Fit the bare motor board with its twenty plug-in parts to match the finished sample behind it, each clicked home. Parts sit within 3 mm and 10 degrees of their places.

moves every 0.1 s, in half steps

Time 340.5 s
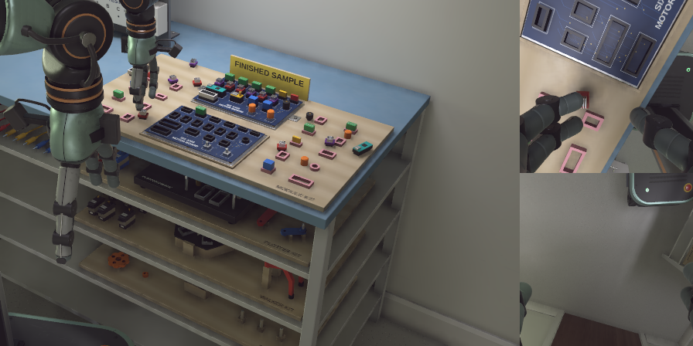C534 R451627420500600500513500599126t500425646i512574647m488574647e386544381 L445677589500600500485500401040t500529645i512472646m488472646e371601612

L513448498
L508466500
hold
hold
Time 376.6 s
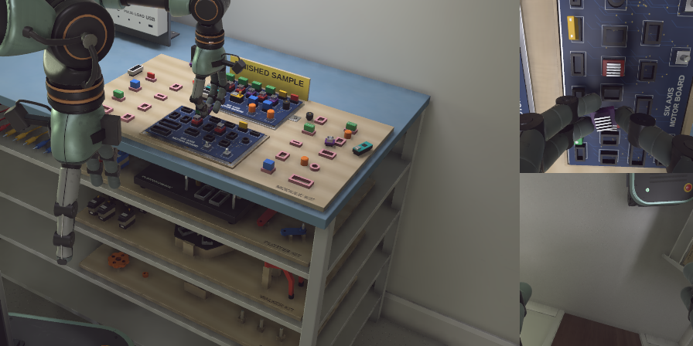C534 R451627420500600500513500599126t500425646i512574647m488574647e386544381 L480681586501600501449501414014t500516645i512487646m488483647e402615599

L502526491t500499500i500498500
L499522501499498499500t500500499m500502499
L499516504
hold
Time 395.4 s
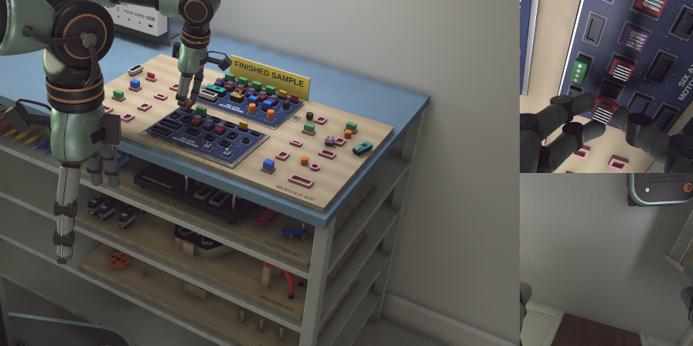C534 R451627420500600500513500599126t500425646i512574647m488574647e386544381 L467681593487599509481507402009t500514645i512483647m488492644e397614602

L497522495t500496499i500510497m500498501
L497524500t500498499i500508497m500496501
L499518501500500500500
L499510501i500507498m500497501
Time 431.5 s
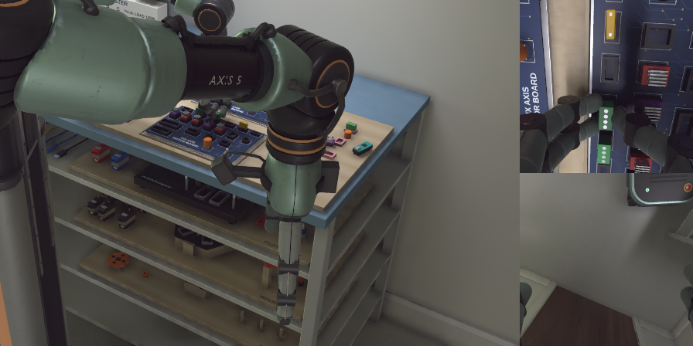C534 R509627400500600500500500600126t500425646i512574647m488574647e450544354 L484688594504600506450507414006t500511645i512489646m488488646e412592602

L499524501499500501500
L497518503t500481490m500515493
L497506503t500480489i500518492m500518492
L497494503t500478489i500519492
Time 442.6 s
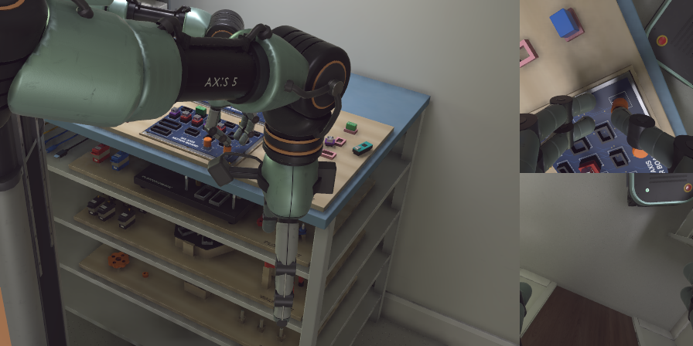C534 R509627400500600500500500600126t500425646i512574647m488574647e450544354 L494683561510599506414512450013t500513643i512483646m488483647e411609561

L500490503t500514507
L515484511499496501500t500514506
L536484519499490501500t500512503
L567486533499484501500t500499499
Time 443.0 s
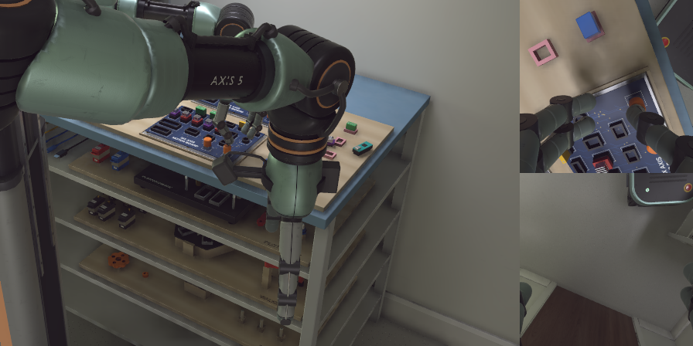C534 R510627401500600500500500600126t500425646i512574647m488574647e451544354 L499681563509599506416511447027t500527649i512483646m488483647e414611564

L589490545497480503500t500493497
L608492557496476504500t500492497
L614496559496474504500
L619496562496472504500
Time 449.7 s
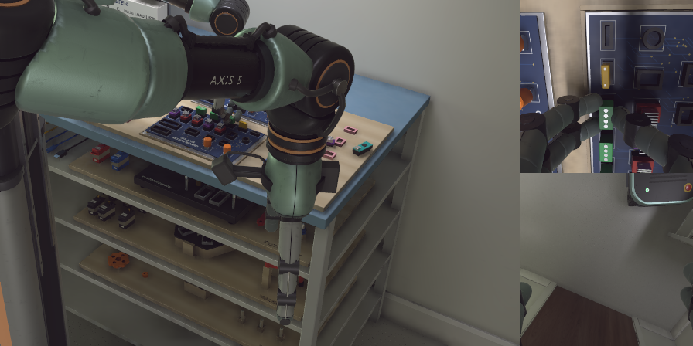C534 R510627401500600500500500600126t500425646i512574647m488574647e450544354 L492687590504600506446507416006t500512645i512488646m488489646e416599595

hold
hold
L497500500
L497504500
L499514501
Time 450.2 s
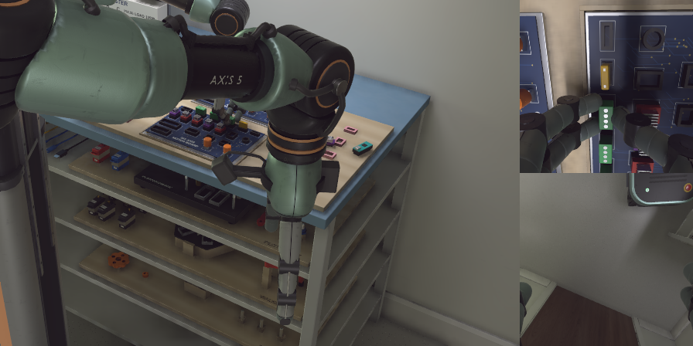C534 R510627401500600500500500600126t500425646i512574647m488574647e450544354 L492687589504600506446507416006t500512645i512488646m488489646e416599595

L499522501
L499522501
L499518501t500480490
L499506501t500478489i500519492m500519492
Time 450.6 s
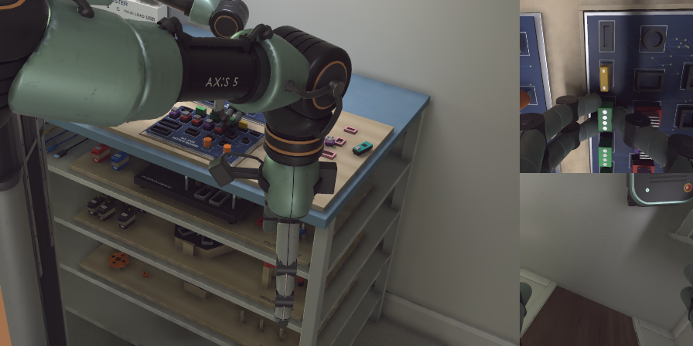C534 R509627400500600500500500600126t500425646i512574647m488574647e450544354 L492688589504600506446508416006t500511644i512488646m488489646e417600594

L499496501t500477488i500520491m500520491
L499494501t500477487
hold
hold
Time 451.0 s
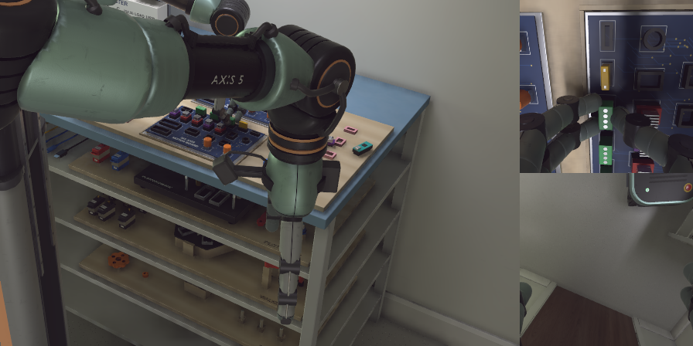C534 R510627401500600500500500600126t500425646i512574647m488574647e450544354 L492688589504600505446507416006t500511644i512488646m488489646e416599595

Lt500478488i500519491m500519491
Lt500483492i500515494m500515494
L499500501t500494497i500505498m500505498
L499502501t500501500i500499500m500499500
Lt500502500i500498500m500498500
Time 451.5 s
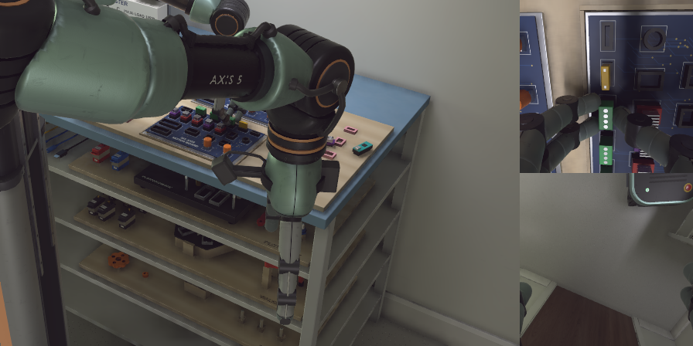C534 R510627401500600500500500600126t500425646i512574647m488574647e450544354 L492688589504600506446507416009t500513645i512487646m488488646e416599595

L497498500t500502500i500498500m500498500
L499490501
L499480501
L499472501
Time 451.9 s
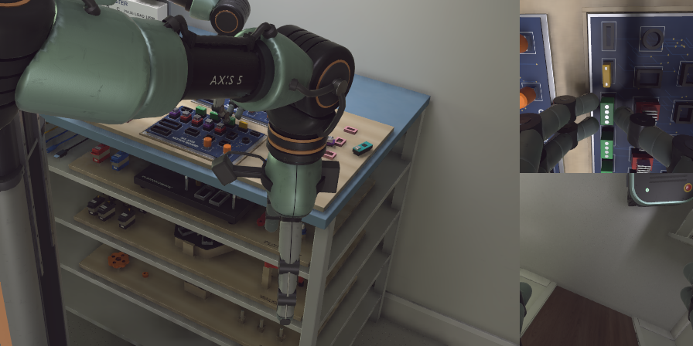C534 R510627401500600500500500600126t500425646i512574647m488574647e450544354 L492685590504600506446507416012t500515645i512485646m488486647e416598596

L501470499500502500500
L521474495500514500500t500501500m500498500
L542478489499532501500i500499500
L574486483499554501500t500502501
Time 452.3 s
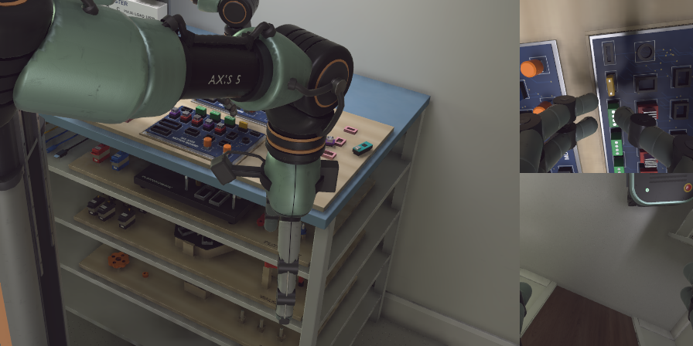C534 R509627401500600500500500600126t500425646i512574647m488574647e450544354 L498680588504600505434506425014t500516645i512485646m488485647e419598598

L597492479497570503500
L615494474497582503500
L625494472497590503500
L626496471499594501500
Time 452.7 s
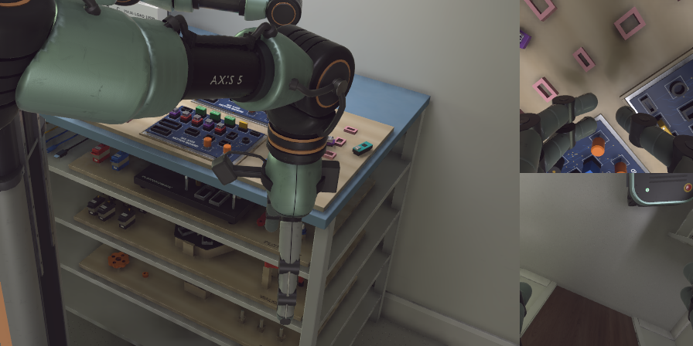C534 R510627401500600500500500600126t500425646i512574647m488574647e450544354 L521679583503600501404503474015t500517645i512484646m488484647e437610587

L625496472500594503500
L623498471501594501500
L623500471501592501500
L619506472501590501500
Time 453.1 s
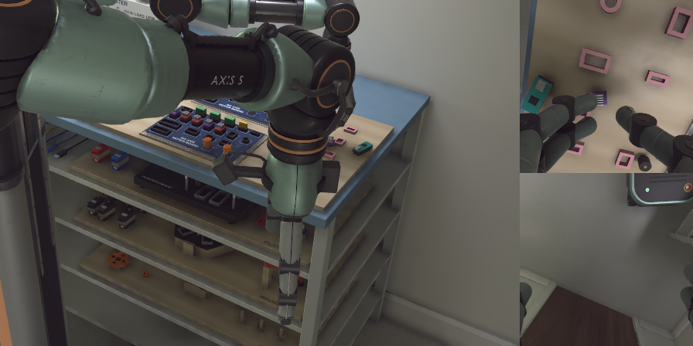C534 R510627401500600500500500600126t500425646i512574647m488574647e450544354 L547680577501600499407502537015t500517646i512484646m488484647e464613574

L611508476501582501500
L587514481501566501500
L557520487501546501500
L528522493501526499500
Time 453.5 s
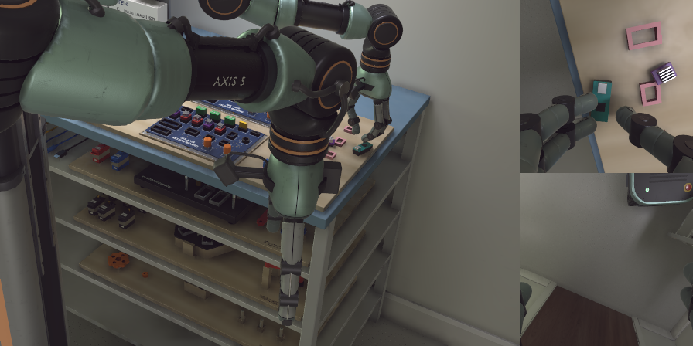C534 R510627401500600500500500600126t500425646i512574647m488574647e450544354 L563683574499600500431500572016t500517646i512484646m488484647e485606566

L508518500
L496512502
hold
hold
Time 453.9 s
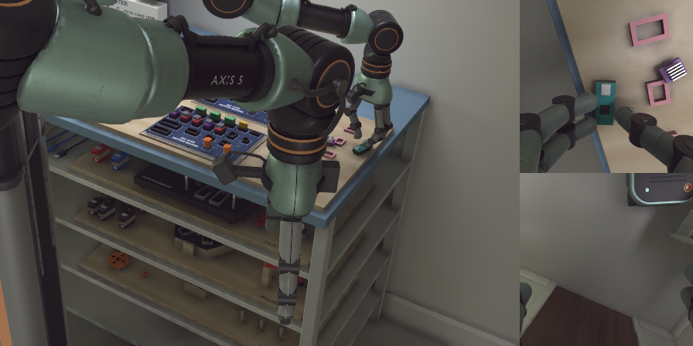C534 R510627401500600500500500600126t500425646i512574647m488574647e450544354 L564686574500600500432500573016t500517646i512484646m488484647e487605565

hold
L500500500t500504500i500496500m500496500
Lt500506500i500494500m500494500
L499506499m500494500
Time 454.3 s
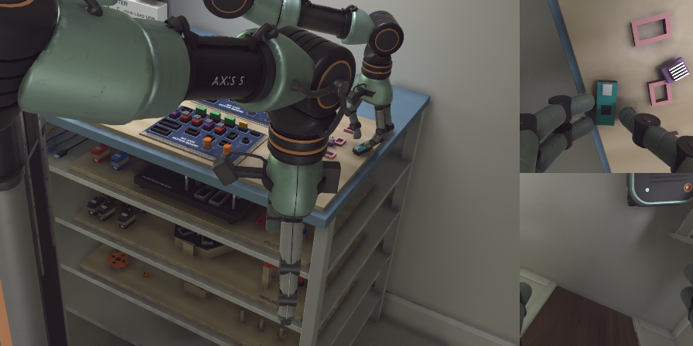C534 R510627401500600500500500600126t500425646i512574647m488574647e450544354 L564686573500600500432500573023t500521646i512481646m488481647e488605565

L497512500
L497516500
L499518501
L499516501
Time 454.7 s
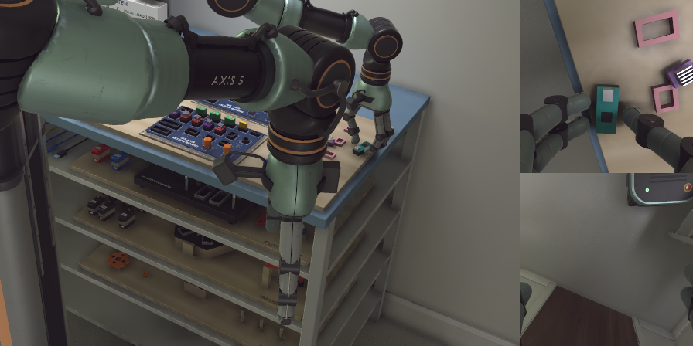C534 R510627401500600500500500600126t500425646i512574647m488574647e450544354 L564690573500600500432500573027t500523646i512478647m488478647e489604565

L499512501
hold
hold
hold
hold
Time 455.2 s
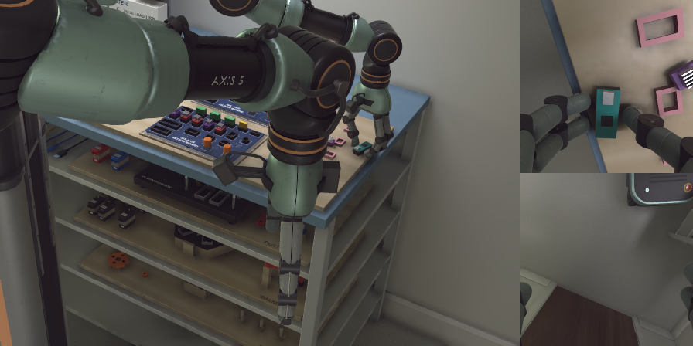C534 R510627401500600500500500600126t500425646i512574647m488574647e450544354 L564691573500600500432500573028t500523646i512478647m488478647e490604565

L496498502t500496500i500504500m500504500
Lt500495500i500505500m500505500
L496498502t500495500m500505500
Lt500495500i500505500m500505500
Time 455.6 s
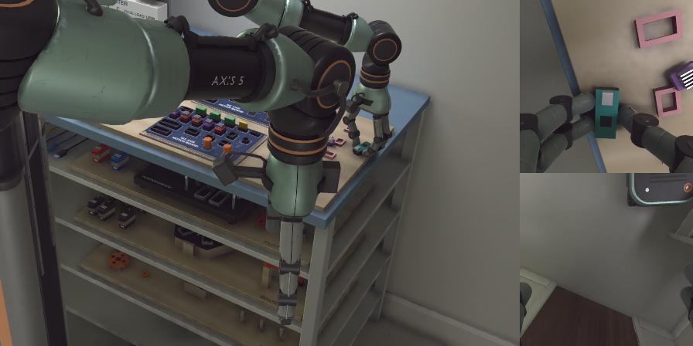C534 R510627401500600500500500600126t500425646i512574647m488574647e450544354 L564691573500600500432500573018t500518646i512483647m488482647e489604565

Lt500496500i500505500m500505500
L497498500500498500500t500489496i500508497m500508497
L497494500t500478489i500516493m500516493
L497486500500500500500t500475486i500518491m500518491
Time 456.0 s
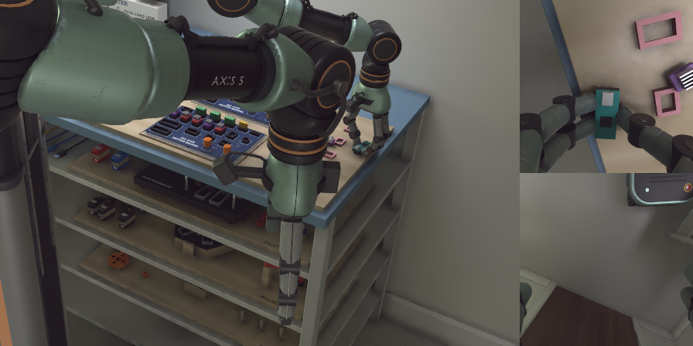C534 R510627401500600500500500600126t500425646i512574647m488574647e450544354 L564690573500600500431500573013t500515645i512485646m488485646e489604565

L497468503t500479489i500516493m500516493
L495452503500502500500t500479490i500517493m500517493
L475454504500508500500t500479490i500518493m500518493
L451468507497516500500i500519492
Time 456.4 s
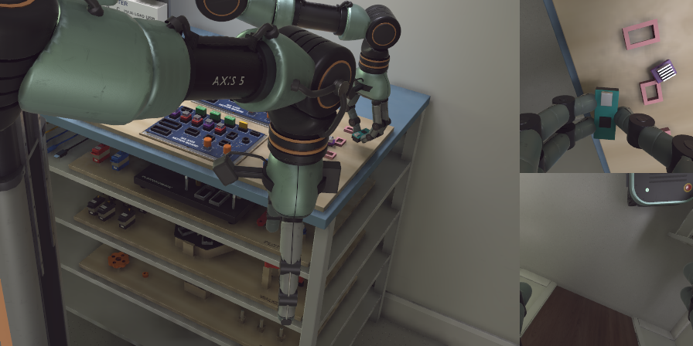C534 R510627401500600500500500600126t500425646i512574647m488574647e450544354 L561682574500600500434500575013t500515644i512485646m488485646e484607566

L417480514497528500500
L393484520499538499500
L375490519499542499500
L364492520497546500500
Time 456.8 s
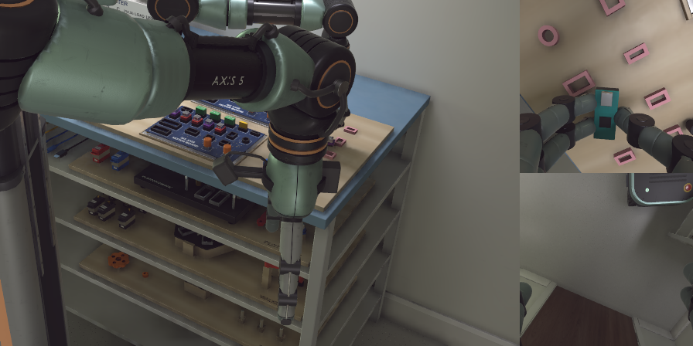C534 R510627401500600500500500600126t500425646i512574647m488574647e450544354 L539679577501600499456502590013t500515644i512485646m488485646e462614573

L364496520497548500500
L365498521497548500500
L367500520497548500500
L368500521497546500500
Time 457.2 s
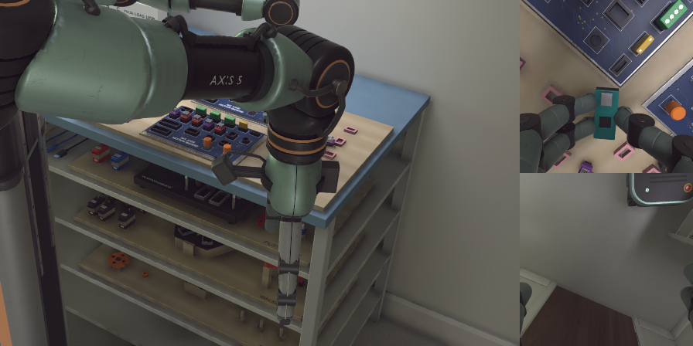C534 R510627401500600500500500600126t500425646i512574647m488574647e450544354 L512679580501600497488503599013t500515644i512485646m488485646e436610586

L362500522496548502500
L361500523496548502500
L365502521497546500500
L369504520497546500500
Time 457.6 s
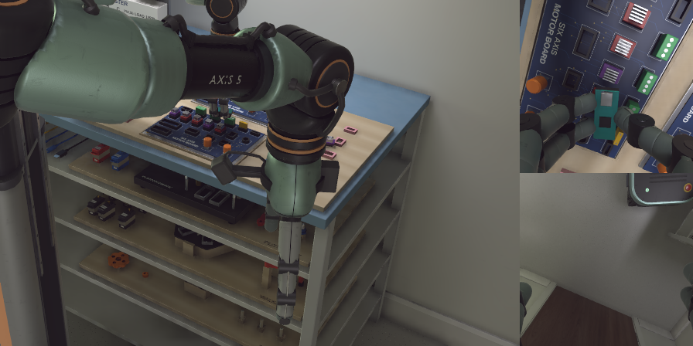C534 R509627401500600500500500600126t500425646i512574647m488574647e450544354 L484679584500600496522504597013t500515644i512485646m488485646e415592603

L372504520499544501500
L383506516499540501500
L407508513499532501500
L434512511499524501500
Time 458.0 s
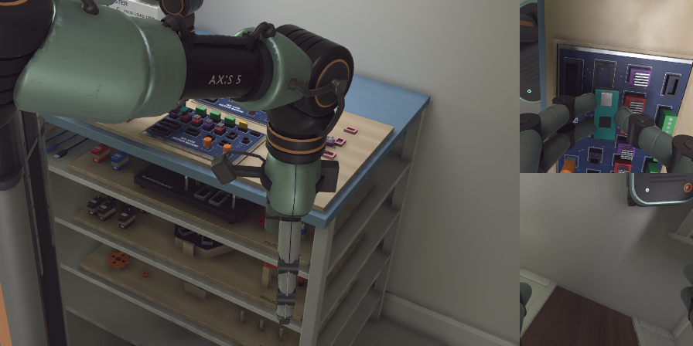C534 R509627401500600500500500600126t500425646i512574647m488574647e450544354 L462681587498600495547505588013t500515644i512485646m488485646e407573613

L464518508499512501500
L485524502499504501500
L500522500
L500516500
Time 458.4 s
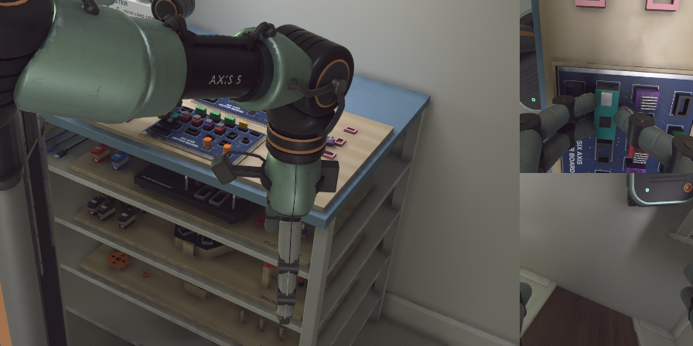C534 R509627401500600500500500600126t500425646i512574647m488574647e450544354 L459685588497600494550506587013t500515644i512485646m488485646e404575610

L500506500
hold
hold
L499500499501500499500
L499502499
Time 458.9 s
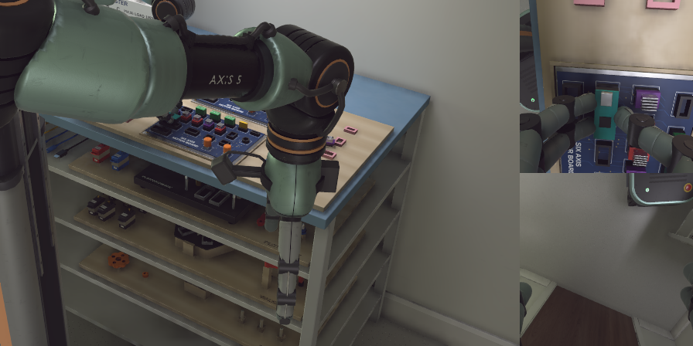C534 R509627401500600500500500600126t500425646i512574647m488574647e450544354 L459686587497600495550506587013t500515644i512485646m488485646e403576609

L500504497501498499500
hold
L500504500
L500506500
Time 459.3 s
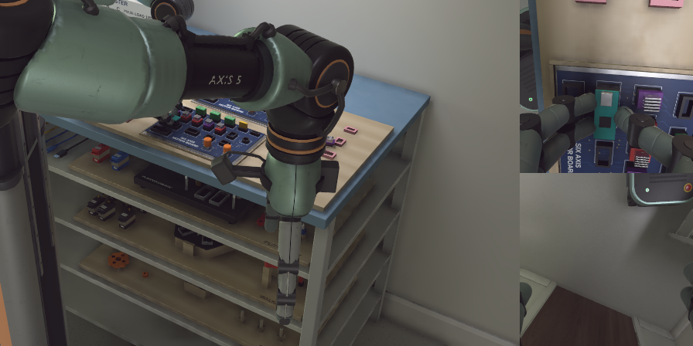C534 R509627401500600500500500600126t500425646i512574647m488574647e450544354 L459687587498600495549505587013t500515645i512485646m488485646e402577607

L500510500
L500514500
hold
L497510500
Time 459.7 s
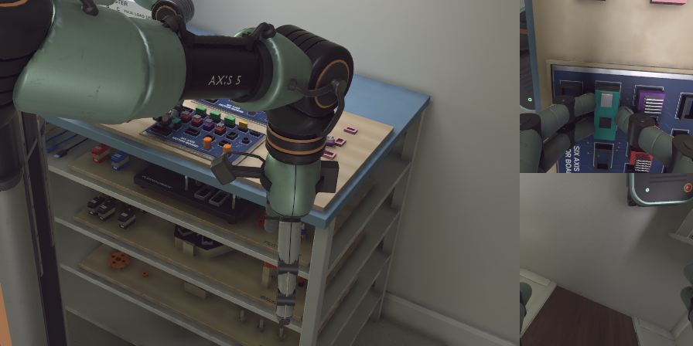C534 R509627400500600500500500600126t500425646i512574647m488574647e450544354 L460688587498600495549505587013t500515644i512485646m488485646e402579606

hold
hold
L497504500t500484494i500514495m500514495
L497502500t500495498i500505498m500505498
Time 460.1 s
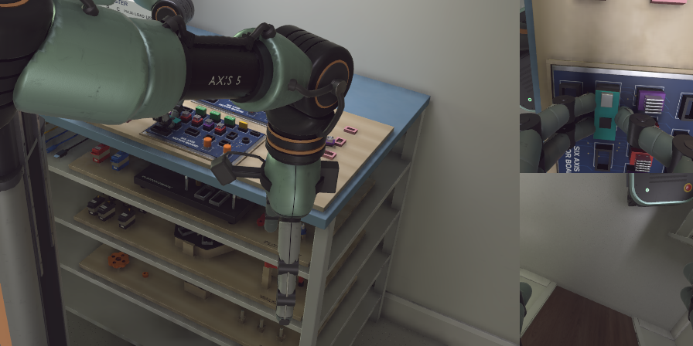C534 R509627401500600500500500600126t500425646i512574647m488574647e450544354 L460688587498600495549505587013t500515645i512485646m488485646e402579606

Lt500501500i500499500m500499500
L499502501t500502500i500498500m500498500
Lt500502500i500497500m500497500
L499498501
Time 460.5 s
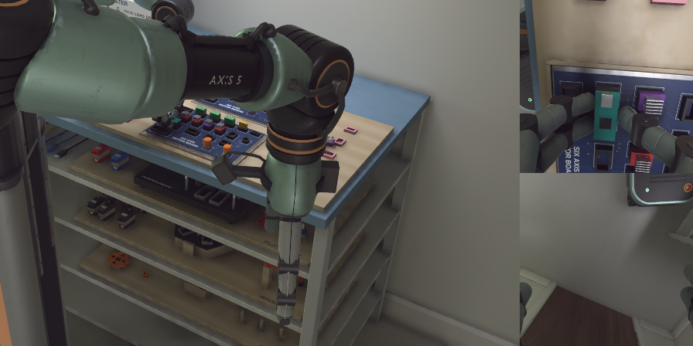C534 R509627401500600500500500600126t500425646i512574647m488574647e450544354 L460688587498600495549505587019t500518645i512482646m488482646e402579606

L500482500
L499466499t500501500
L495466488496500502500t500502500i500499500m500499500
L490478478492500506500
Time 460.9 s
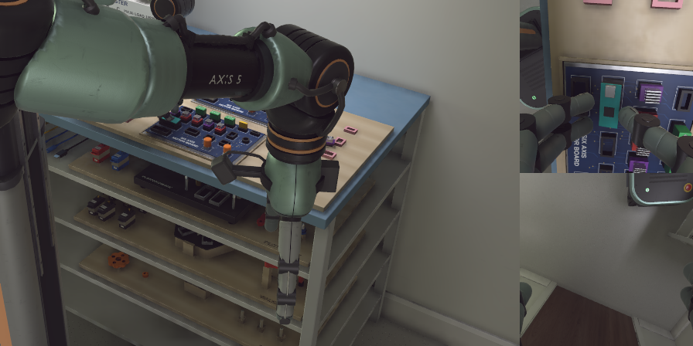C534 R510627401500600500500500600126t500425646i512574647m488574647e450544354 L459683585497600494549507587021t500519645i512481646m488481646e404574611

L489490477492500506500
L489498479493500505500
L491504489t500501500
L496508496
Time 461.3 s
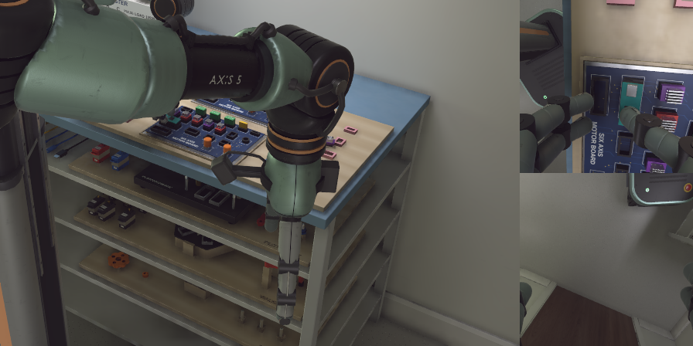C534 R509627401500600500500500600126t500425646i512574647m488574647e450544354 L457683582494599490549512587023t500521645i512481646m488481646e403575610

L499514501
L501518501
L502522504t500501501i500499501
L502530507
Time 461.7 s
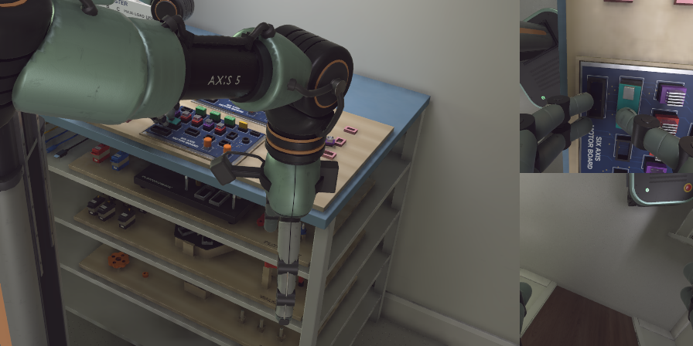C534 R509627400500600500500500600126t500425646i512574647m488574647e450544354 L458685582495599491549511587018t500515642i512480646m488481646e402577607

L500528506497500500500t500505503
Lt500510506
Lt500514508
Lt500516508
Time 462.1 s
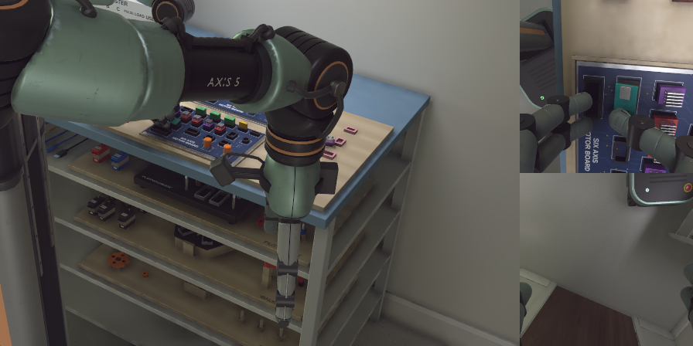C534 R509627400500600500500500600126t500425646i512574647m488574647e450544354 L458685583495599491549511586014t500511640i512480647m488481646e402578607

L496518502t500519509
L495510503t500521509
L497504503t500523509
Lt500523508
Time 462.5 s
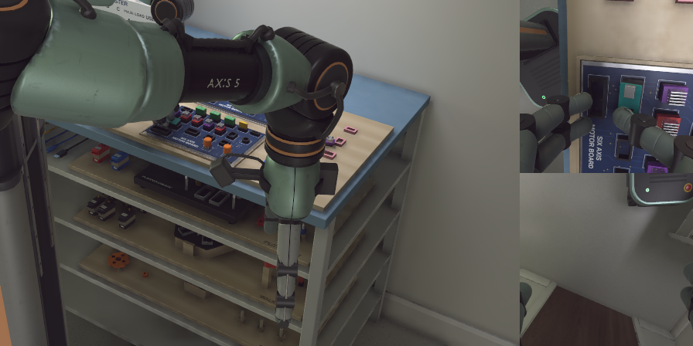C534 R509627400500600500500500600126t500425646i512574647m488574647e450544354 L458684582495599490549511587018t500515644i512480647m488481646e402577607

L503512505t500523507
L505520507t500524506
L503526508t500525505
L499520510t500526505
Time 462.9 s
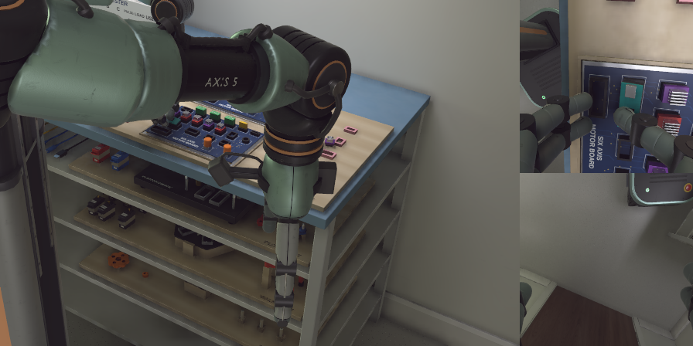C534 R509627400500600500500500600126t500425646i512574647m488574647e450544354 L458684582495599490549511587018t500515644i512480647m488481646e402578607

L495514512t500527506
L496520513
L496528513t500527505
L499528513
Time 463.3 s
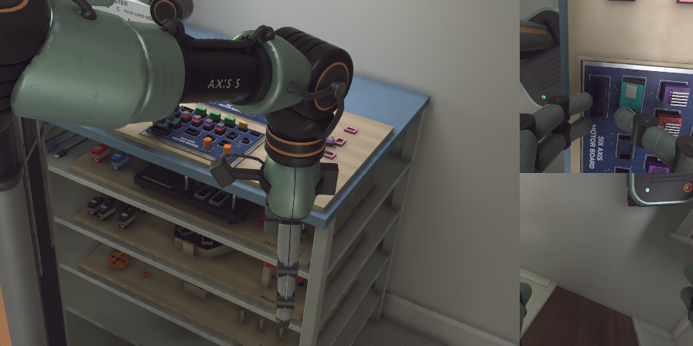C534 R509627400500600500500500600126t500425646i512574647m488574647e450544354 L458685582495599490549511587018t500516643i512480647m488481646e402577607

L499526510t500528506
L502526510t500529506
hold
Lt500530506
Lt500530507
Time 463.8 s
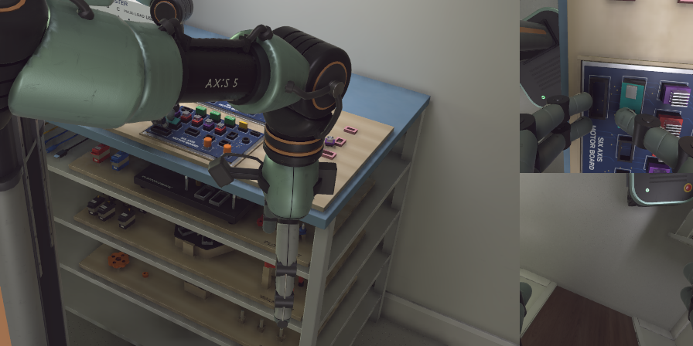C534 R509627400500600500500500600126t500425646i512574647m488574647e450544354 L458685581495599490549511587019t500516642i512480647m488481646e402578607

L501522511
L501516511t500531507
L501508511
L503508511
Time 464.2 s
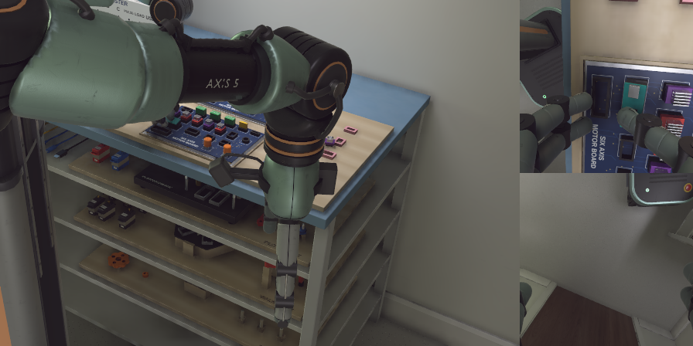C534 R509627400500600500500500600126t500425646i512574647m488574647e450544354 L457684581495599490549511587021t500519644i512480647m488481646e402577607

L506512511t500530506
L506522511t500529505
L506526511
L502522513t500528505
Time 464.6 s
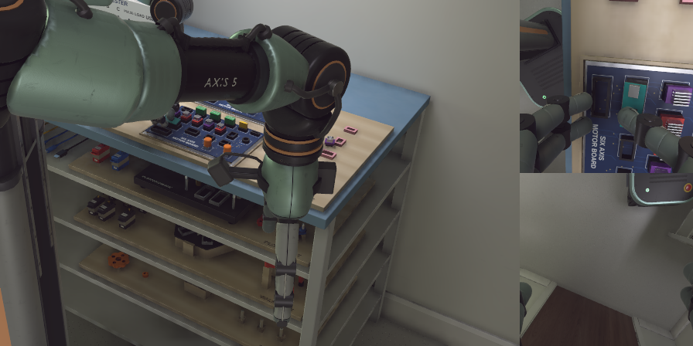C534 R509627400500600500500500600126t500425646i512574647m488574647e450544354 L457684581495599490548511587021t500519644i512480647m488481646e402577607

L499516516
L498520517
L499528516
L499530513
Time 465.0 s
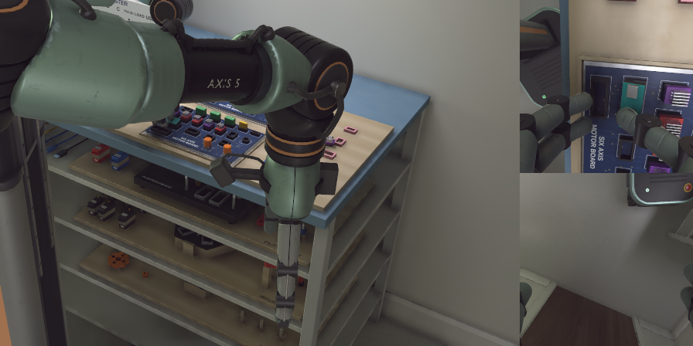C534 R509627400500600500500500600126t500425646i512574647m488574647e450544354 L458685582495599490549511587020t500517643i512480647m488481646e402577607

L501528511
L502528510
hold
hold
